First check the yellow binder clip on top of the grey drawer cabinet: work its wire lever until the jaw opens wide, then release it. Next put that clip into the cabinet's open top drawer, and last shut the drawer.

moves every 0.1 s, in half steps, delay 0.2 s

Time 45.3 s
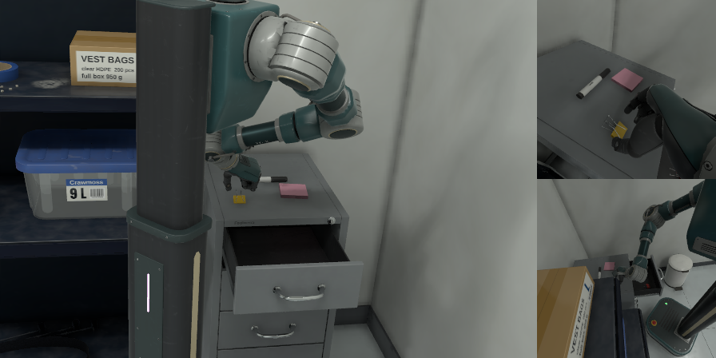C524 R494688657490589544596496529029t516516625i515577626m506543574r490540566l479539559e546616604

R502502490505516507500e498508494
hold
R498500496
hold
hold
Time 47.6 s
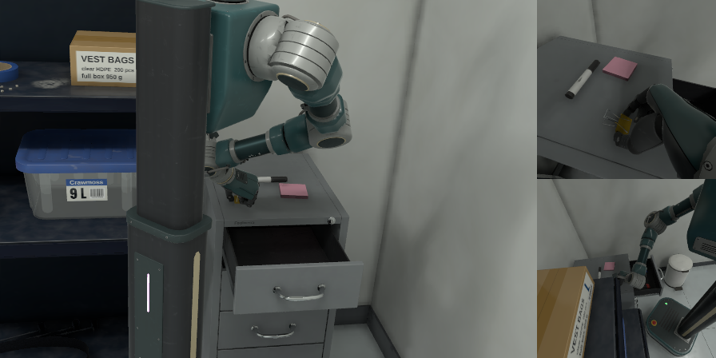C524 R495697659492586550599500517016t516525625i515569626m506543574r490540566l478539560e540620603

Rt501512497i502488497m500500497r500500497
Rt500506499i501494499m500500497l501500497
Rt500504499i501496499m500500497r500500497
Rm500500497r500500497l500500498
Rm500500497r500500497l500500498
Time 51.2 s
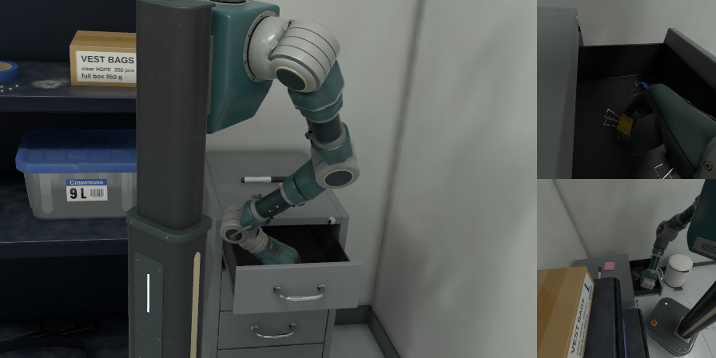C524 R528732628518587547594500465016t516525624i515567625m507545564r490543557l478542552e544635585

Rt500498500i500502500
Rt500497500i500503500
Rt500494500i500507500m500499504r500500503l500500502
Rt500494500m500498507r500499504l500499504
Rm500498507r500497504l501498506
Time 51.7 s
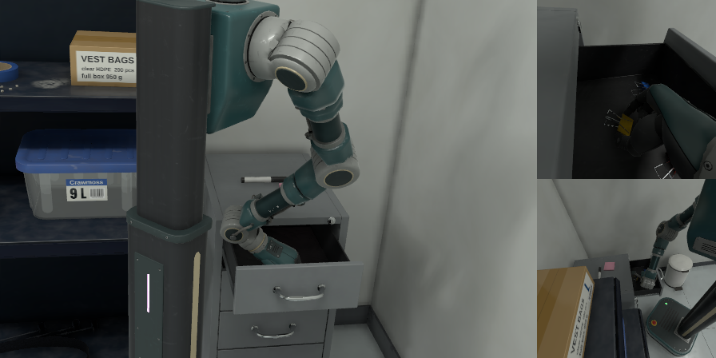C524 R528732628517587547594500465021t516523624i515571625m507546563r490543556l478542551e544635585

Ri500502500m500499506r500498505l501499503
R498486501m500500504r500500504l500500502
R498464501m500500503r500500504l500500502
R500436500498500501500
R500412496496500502500r500500502
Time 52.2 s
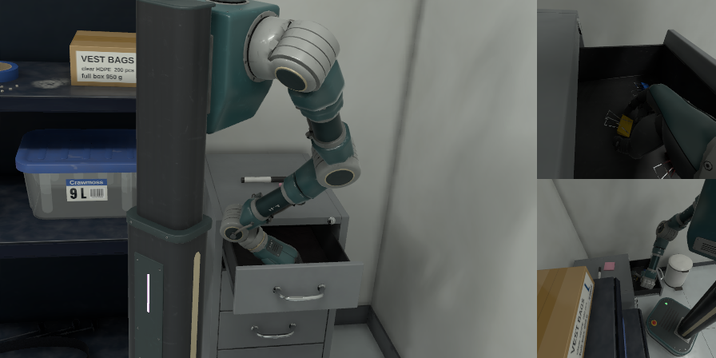C524 R528729628517587547594500465028t515517624i515576625m507543573r490541564l478540557e546634586

R504396494493500505500l500500501
R504390490488500507500
R510394476484498509500e573450497
R515404454484498509500l501499501e571444494
R525428431485500511500e566432502
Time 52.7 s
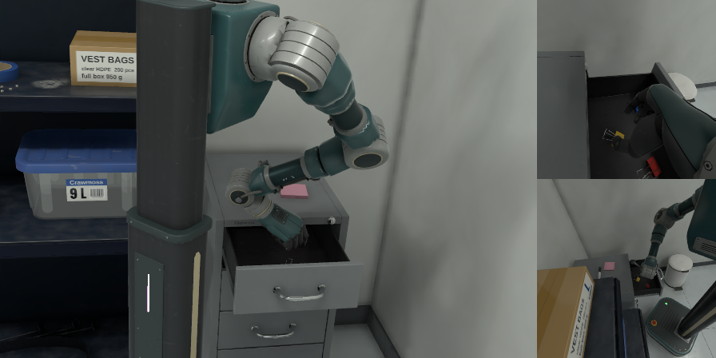C524 R528707626513590541594502465028t516517624i515576625m507543574r490541566l478540558e559625589

R532456412484500509500e562436498
R536482400482500510500e558458473
R535494394482500510500
R535500394483500511500
R536504396483498511500
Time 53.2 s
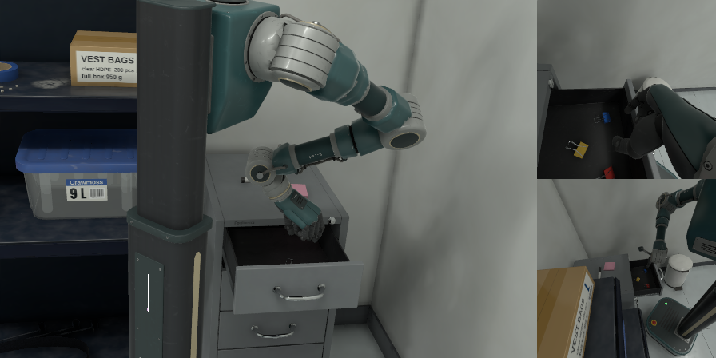C524 R536694603503596527594506466028t516517624i515576625m507543574r490541566l479539559e579610583

R532522411486498508500e542498430
R521552432491500504500
R512574462494500502500
R501574493
R495556519
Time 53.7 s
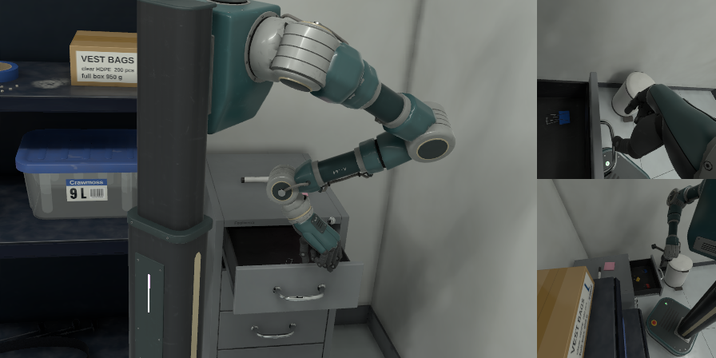C524 R543702583497598518594509466028t516517624i515576625m507543574r490541566l479539559e586610570

R490530537
R487510551503500501500
R484502561507500501500
R483502577514502503500t502497501
R480504587519502503500t503496501
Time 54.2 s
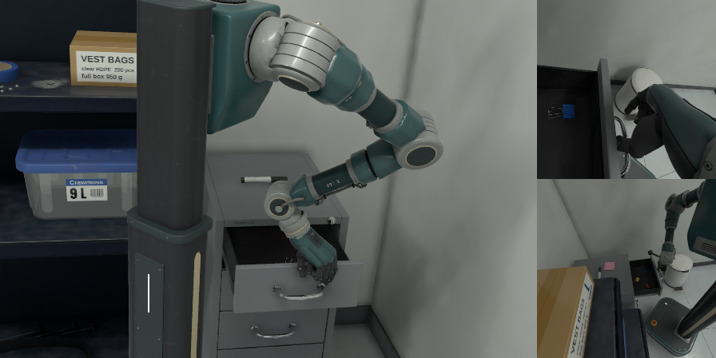C524 R542711590496598518594510466025t513520624i515576625m507543574r490541566l479539559e582615572

R480504591521500504500t504496501
R480504591521500504500t505496501
R481504593523500503500
R479504594525502502500t505495501
R480502587523502503500t506495500
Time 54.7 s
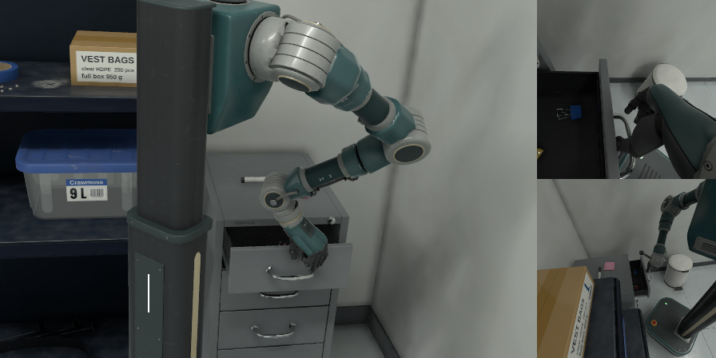C524 R538712611493594533593518469027t513518624i515576625m507543574r490541566l479539559e577616579

R482502575521502504500
R486500558515500505500
R490498539510500502500
R494498526t505497500
R493500520t504497501
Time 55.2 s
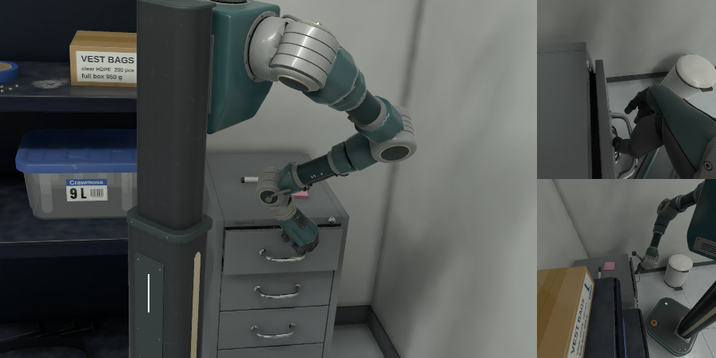C524 R534713630490587548592526472029t515516624i515576625m507543574r490541566l479539559e572617584

R493500520
R493498520
R495498515t502499500
Rt502499500
Rt503498500
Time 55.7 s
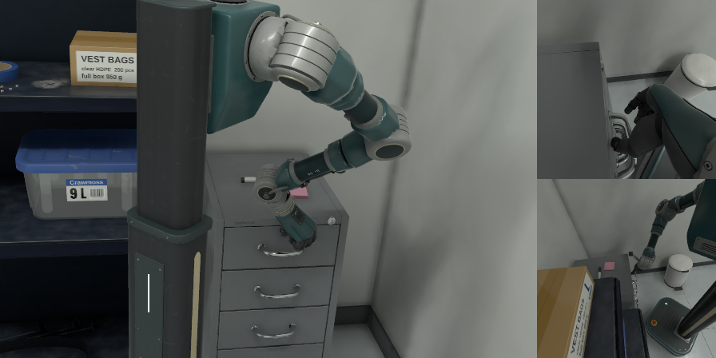C524 R533713635490586549592527472029t516516625i515576625m507543574r490541566l479539559e569618586

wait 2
R502496484t504491500i500506500
R507488465t504485500i500511500
R510468446t501487499
R512448441t498496500
R509432449t497502500
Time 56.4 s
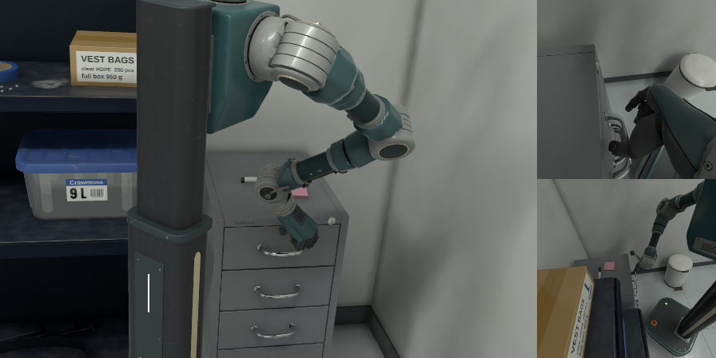C524 R533711632490586549592527472043t518506625i515584625m507543574r490541566l479539559e571617585

R507428460e537460489
R502440473
R501460482
R501480491
hold
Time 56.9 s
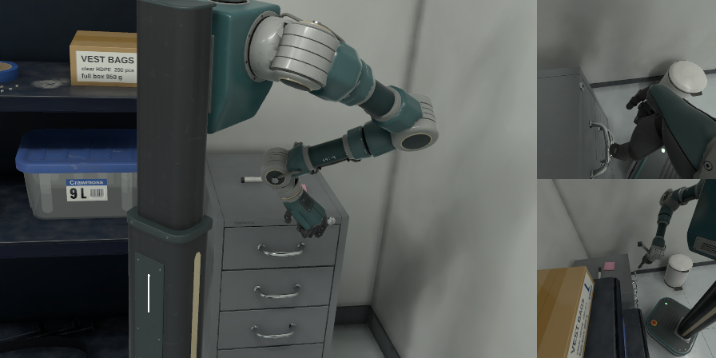C524 R535696621490586549592527472045t515506624i515587625m507543574r490541566l479539559e581609581

R497498499
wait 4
R496500502
hold
hold
R497500499
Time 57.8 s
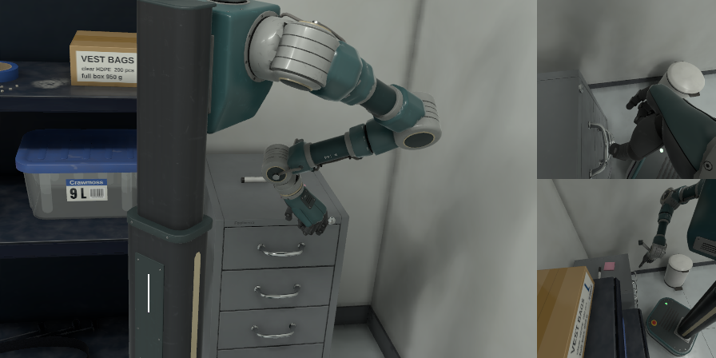C524 R536694620490586549592527472044t515506624i515587625m507543574r490541566l479539559e582608580

hold
hold
hold
hold
hold
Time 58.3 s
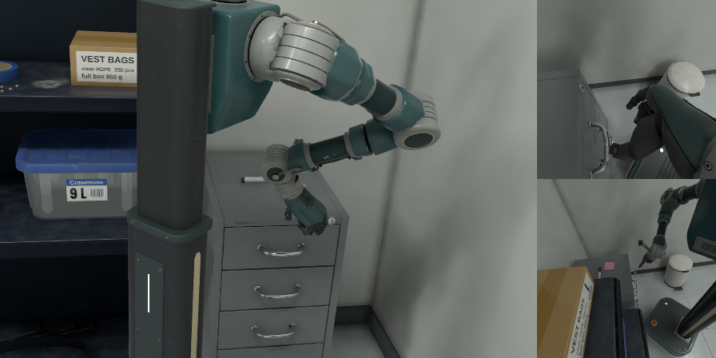C524 R536694620490586549592527472044t515506624i515587625m507543574r490541566l479539559e582608580

hold
hold
hold
hold
hold
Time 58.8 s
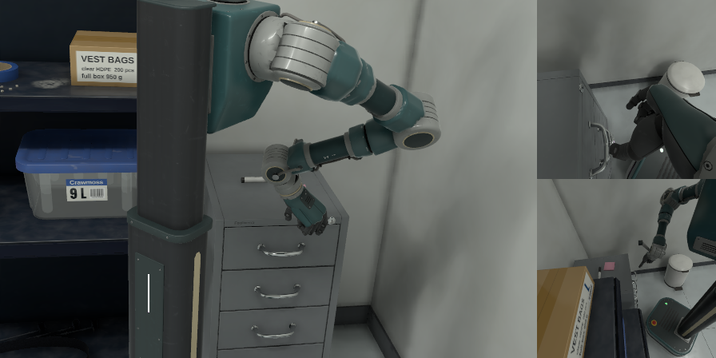C524 R535694620490586549592527472044t515506624i515587625m507543574r490541566l479539559e582608580

done
